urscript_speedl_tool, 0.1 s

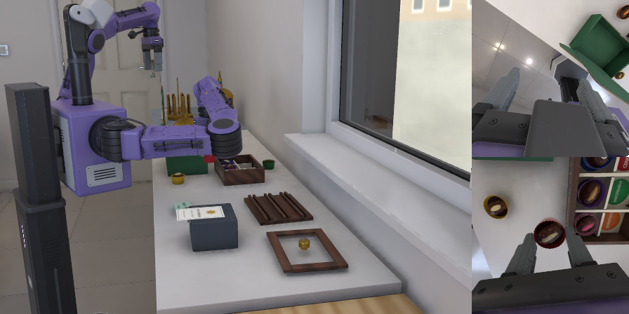R -97 397 1598, 0 100 0, 93 0 37, 47. L -338 139 1995, 0 100 0, 55 0 -83, 94. Base. Camera 509, -1 25 97, 100 2 0

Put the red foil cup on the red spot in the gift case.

speedl(in_tool([0.000, 0.000, 0.000, 0.00, 0.00, 0.00]), a=5) # right
rq_move(132) # right
speedl(in_tool([0.000, 0.000, 0.000, 0.00, 0.00, 0.00]), a=5) # left
rq_move(0) # left
set_base([0.149, 0.000, -0.04])
